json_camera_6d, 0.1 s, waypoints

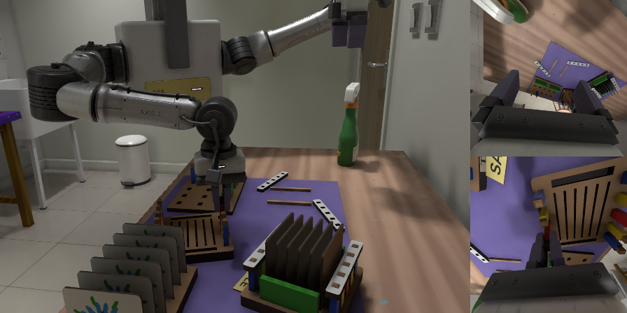R -28 92 743, 3 95 32, -99 7 -11, 9. L 280 -286 924, 3 95 32, 11 32 -94, 94. Base. Camera 413, -3 -95 -32
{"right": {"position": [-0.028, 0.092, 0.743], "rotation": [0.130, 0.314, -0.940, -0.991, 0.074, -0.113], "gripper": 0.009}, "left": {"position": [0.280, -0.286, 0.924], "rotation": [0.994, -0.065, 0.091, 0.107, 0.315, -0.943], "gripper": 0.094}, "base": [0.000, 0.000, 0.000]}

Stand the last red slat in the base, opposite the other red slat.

{"right": {"position": [-0.027, 0.098, 0.746], "rotation": [0.130, 0.314, -0.940, -0.991, 0.074, -0.113], "gripper": 0.000}, "left": {"position": [0.281, -0.286, 0.924], "rotation": [0.992, -0.069, 0.105, 0.121, 0.313, -0.942], "gripper": 0.094}, "base": [0.000, 0.000, 0.000]}
